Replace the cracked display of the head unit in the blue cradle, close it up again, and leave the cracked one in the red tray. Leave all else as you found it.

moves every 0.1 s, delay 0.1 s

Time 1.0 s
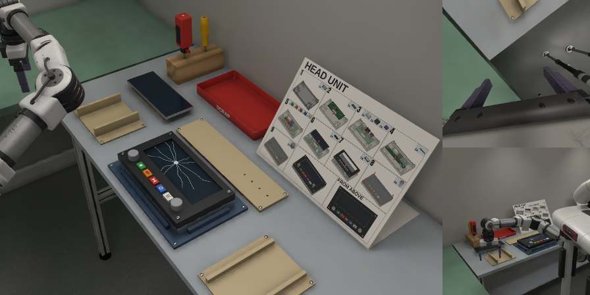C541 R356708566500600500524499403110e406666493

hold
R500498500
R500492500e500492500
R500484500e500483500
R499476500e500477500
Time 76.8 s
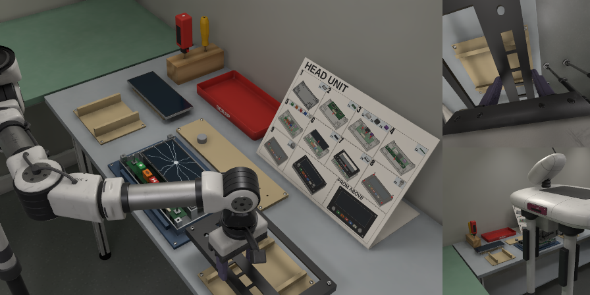C541 R507721407499600500419499442061e417668413

R501519498
R500512500500500499500
R500506500
R500502500
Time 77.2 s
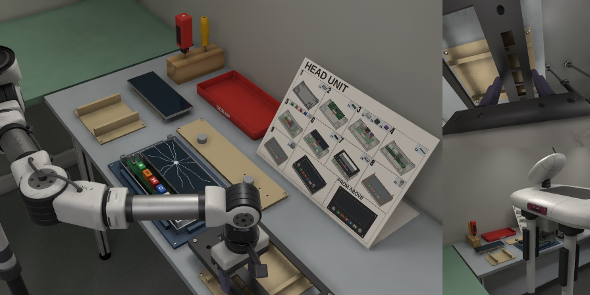C541 R507730406499600500419500442061e418672414

hold
hold
R500499500500500500517
hold
hold
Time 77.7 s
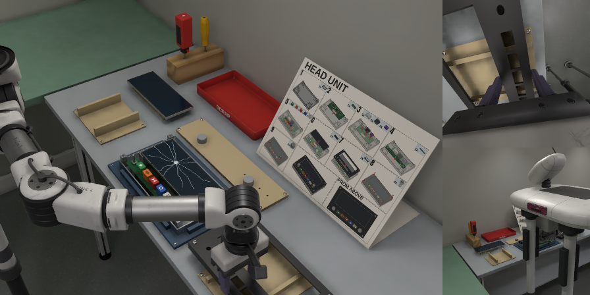C541 R507730406499600500419499442061e418672414

hold
hold
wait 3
R500494500
R499486501
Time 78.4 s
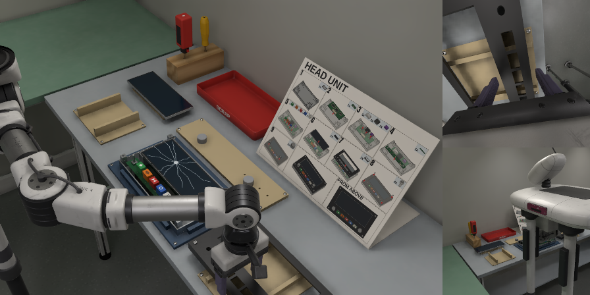C541 R507730406500600500419500442078e418672414

R497475506
R494468513500500500532e496488497
R490471526
R484480538
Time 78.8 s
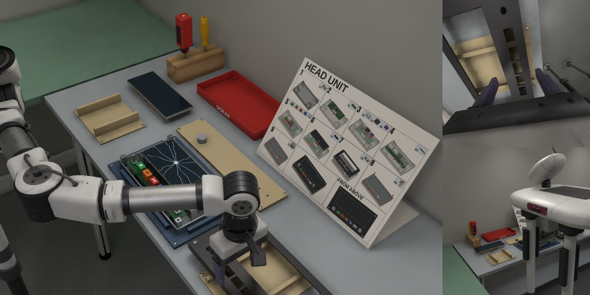C541 R506721408500600500419500442078e417668413

R481490546
R480497548
R479500550
R479501551
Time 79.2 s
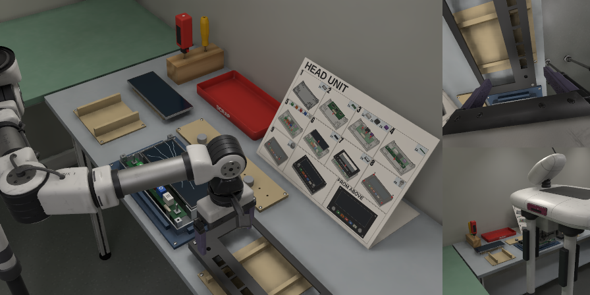C541 R500715426500600499419500442110e411666410

R479500550
R480501550
R480501550
R479501550e506503503
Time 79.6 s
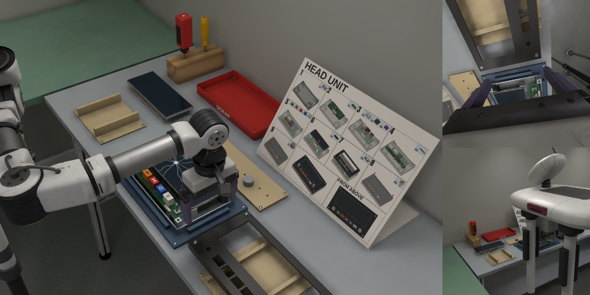C541 R491715446500600499419500442110e410666409

R479500550e511503506
R480500550
R481501548
R481502544
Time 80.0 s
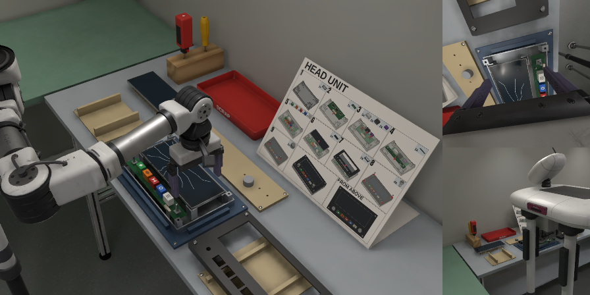C541 R482716470500600499419500442110e415666412

R485503536
R489504526
R494504514
hold
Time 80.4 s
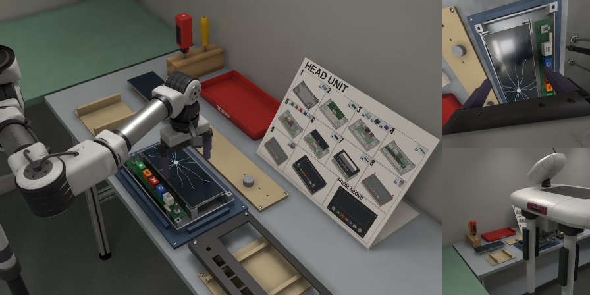C541 R477717483500600500419500442110e419666415

hold
hold
R496505506
R491511513500501500500
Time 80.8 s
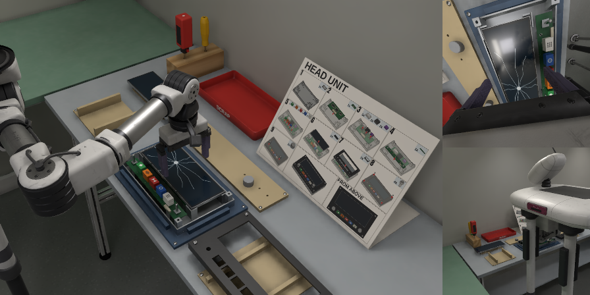C541 R476718484500600500419500442110e419666415

R490518514
R493523509
R497524504
R499521501
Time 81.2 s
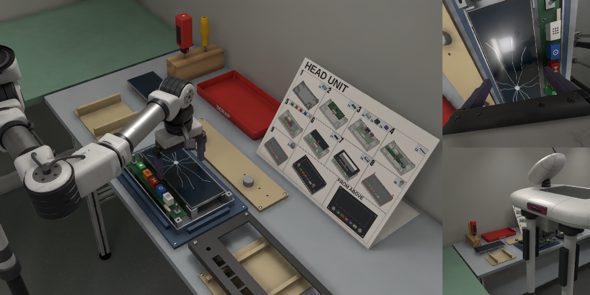C541 R473726489500600500418500443110e421670416

R500512500
hold
R500500500
R500500500500500500460
R500500500500500500460
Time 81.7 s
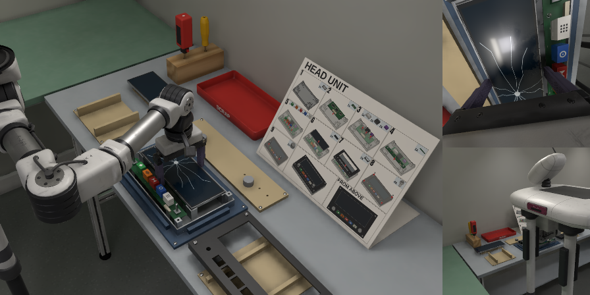C541 R473730489500600500418500443110e421672415

R500500500500500500460
R500500500500500500460
R500500500500500500490
R500500500500500500490
R500500500500500500490
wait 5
R500492500
R501483501
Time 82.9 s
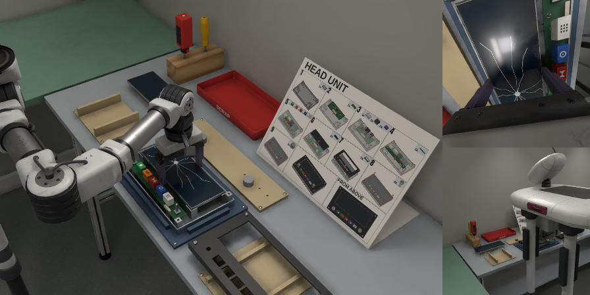C541 R473730489500600500418500443100e421672416

R503474507
R506471516
R512476529
R518486540e534496530
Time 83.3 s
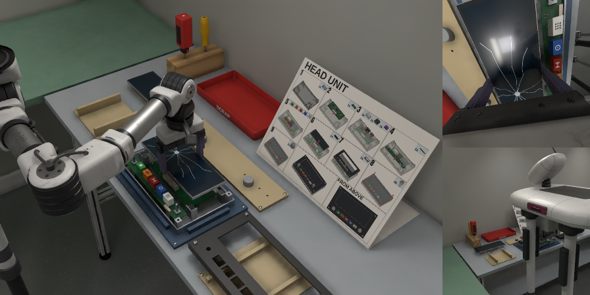C541 R475719493500600500418500443100e426666420

R521494547500499500500e537499536
R522498550
R522499551
R522499551
